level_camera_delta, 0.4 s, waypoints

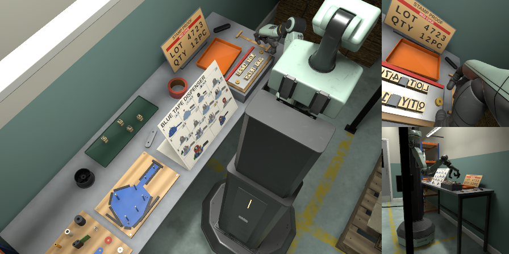R 342 1304 1205, 0 100 1, -62 -1 79, 33, tips 21 20 133, 21 92 135, 8 52 89, -13 49 80. Base. Camera 2296, -2 87 50, 100 2 0

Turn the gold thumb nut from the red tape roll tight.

R500461467499500500505t496497505i498504505m500500500r500500500 B500500500
